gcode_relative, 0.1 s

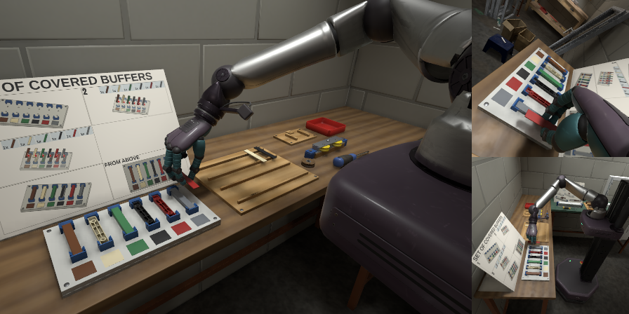R 497 186 57, -1 4 -100, -12 99 4, 10, tips 15 34 124, 23 58 125, 6 59 125, -10 41 56, -22 42 51. Base. Camera -33 405 398, 74 -50 -45, -53 -85 6

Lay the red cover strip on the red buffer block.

G91 G1 X-4.8 Y12.3 Z-4.5 A0.0 B0.0 C0.0 S0.0
